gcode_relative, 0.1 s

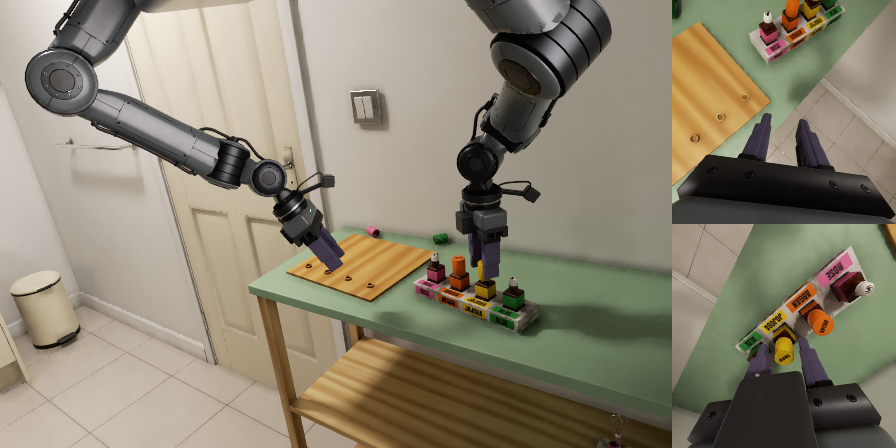R 377 -71 94, 0 0 -100, 34 94 0, 42. L 159 113 126, 41 -29 -86, -58 -82 0, 36. Base. Camera -231 -683 538, 42 83 -36, 86 -50 -14

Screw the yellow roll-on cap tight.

G4 P0
